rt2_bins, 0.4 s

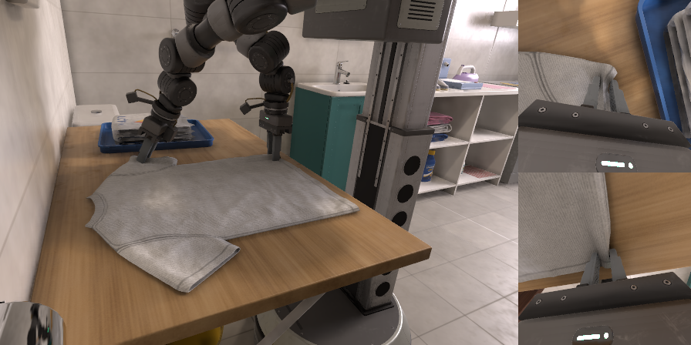R 263 -36 14, 0 4 -100, 5 -100 -4, 19. L 607 -100 17, 41 -21 -89, -50 -87 -3, 19. Base. Camera 650 774 318, -36 -85 -37, -93 37 5

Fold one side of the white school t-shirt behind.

0 127 132 128 128 129 128 238 130 131 128 127 127 128 238 128 128 128
